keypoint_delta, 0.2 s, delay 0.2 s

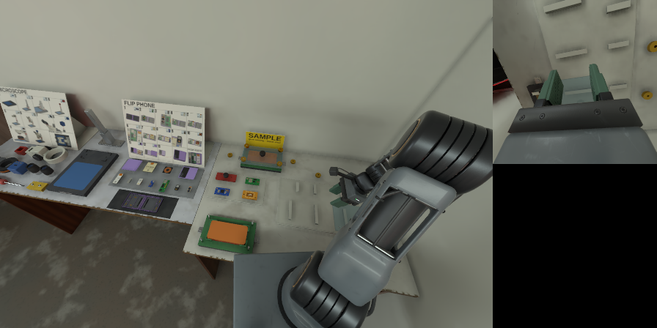R 339 642 367, -42 90 8, 19 0 98, 46. Base. Camera 1583, 0 77 64, 100 0 0

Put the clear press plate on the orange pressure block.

R590514473501500500501500500 B500500500
